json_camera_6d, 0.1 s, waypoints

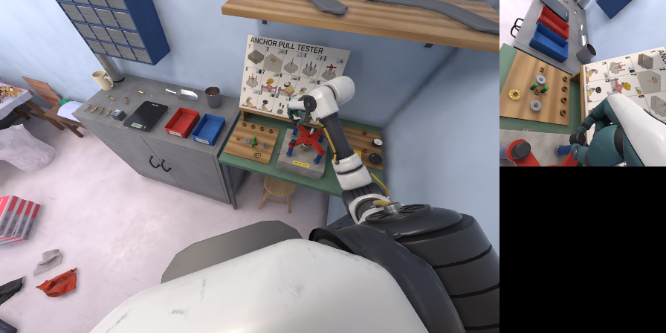R 183 -182 703, 13 40 91, -70 -61 37, 6, tips 15 31 124, 16 60 126, 6 44 66, -10 41 59, -21 40 54. Base. Camera 1537, 0 -52 -86
{"arm": {"position": [0.183, -0.182, 0.703], "rotation": [-0.705, 0.680, -0.201, -0.698, -0.613, 0.372], "gripper": 0.006, "thumb": [0.015, 0.031, 0.124], "index": [0.016, 0.060, 0.126], "middle": [0.006, 0.044, 0.066], "ring": [-0.010, 0.041, 0.059], "little": [-0.021, 0.040, 0.054]}, "base": [0.000, 0.000, 0.000]}

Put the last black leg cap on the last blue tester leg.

{"arm": {"position": [0.186, -0.179, 0.699], "rotation": [-0.701, 0.684, -0.202, -0.701, -0.609, 0.371], "gripper": 0.000, "thumb": [0.015, 0.038, 0.123], "index": [0.017, 0.054, 0.124], "middle": [0.006, 0.044, 0.066], "ring": [-0.010, 0.041, 0.059], "little": [-0.021, 0.040, 0.054]}, "base": [-0.047, 0.003, 0.000]}
